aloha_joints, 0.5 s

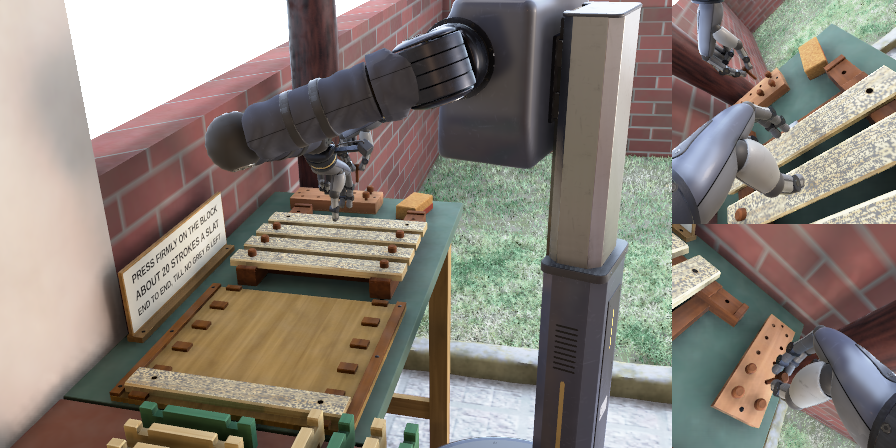R joints 53 63 -76 109 45 -47 40, 524 -259 99, 0 0 -100, 95 30 0, 8, tips 16 34 124, 24 54 125, 6 60 125, -10 40 64, -21 39 58. L joints 70 28 -100 106 59 -41 13, 427 -36 83, 0 0 -100, -28 96 0, 61, tips 15 -9 124, 24 -85 126, 7 -84 125, -10 -41 62, -21 -38 57. Torso joints 773. Base. Camera -424 1211 691, 52 -76 -39, -83 -55 -5
[1.218, 0.489, -1.744, 1.847, 1.029, -0.710, 0.225, 0.63, 0.015, -0.009, 0.124, 0.024, -0.085, 0.126, 0.007, -0.084, 0.125, -0.010, -0.041, 0.062, -0.021, -0.038, 0.057, 0.929, 1.099, -1.322, 1.906, 0.777, -0.814, 0.704, 0.09, 0.016, 0.034, 0.124, 0.024, 0.054, 0.125, 0.006, 0.060, 0.125, -0.010, 0.040, 0.064, -0.021, 0.039, 0.058, 0.773, 0.000, 0.000, 0.000]

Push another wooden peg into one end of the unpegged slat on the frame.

[1.253, 0.857, -1.838, 2.074, 1.083, -0.604, 0.063, 0.64, 0.015, -0.008, 0.124, 0.024, -0.084, 0.126, 0.007, -0.084, 0.125, -0.010, -0.041, 0.065, -0.021, -0.039, 0.058, 0.904, 1.167, -1.375, 2.143, 0.781, -0.783, 0.578, 0.00, 0.017, 0.050, 0.119, 0.021, 0.046, 0.122, 0.006, 0.051, 0.121, -0.009, 0.040, 0.059, -0.021, 0.040, 0.054, 0.774, 0.000, 0.000, 0.000]
